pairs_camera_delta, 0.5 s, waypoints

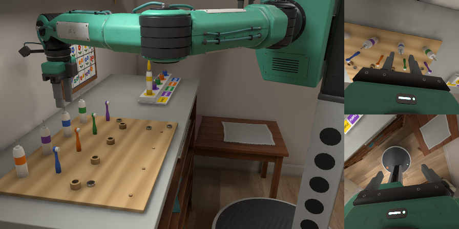R 310 -419 1287, -1 93 38, 53 -31 79, 110. L -315 -41 886, -1 93 38, 17 -37 91, 41. Base. Camera 426, 2 -93 -38

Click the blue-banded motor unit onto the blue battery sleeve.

R: position x=+0 y=+0 z=+0 rotation rx=-0.1 ry=+0.0 rz=+0.0 | L: position x=-1 y=+68 z=+26 rotation rx=+0.0 ry=+0.0 rz=+0.1 | base forward=+0 left=+0 turn_left=+0.0
